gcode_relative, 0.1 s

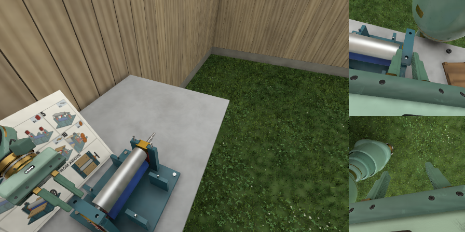R 321 -423 303, 1 1 -100, 39 -92 0, 76. L 310 207 180, -42 -73 -54, -87 50 0, 21. Base. Head -6 43. Camera 154 -8 564, 73 -7 -68, -10 -100 0

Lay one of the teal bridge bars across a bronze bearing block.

T2 G91 G1 X-0.3 Y0.0 Z-2.4 A0.0 B0.0 C0.0 S0.5
